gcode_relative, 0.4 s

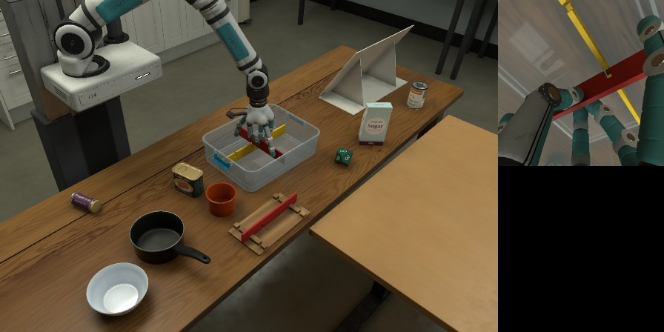R 461 388 80, 5 3 -100, 1 100 3, 3, tips 0 -9 146, 89 -29 145, 6 8 147, -6 7 147, -89 -29 145. Base. Camera 1314 -550 1011, -53 55 -64, 71 70 1

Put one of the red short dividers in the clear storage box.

G91 G1 X-0.2 Y0.3 Z-19.9 A0.0 B0.0 C0.0 S0.9
M100 (thumb) 0.0 -1.1 0.5
M100 (middle) -1.3 0.2 -0.9
M100 (ring) -0.3 -1.1 -0.9
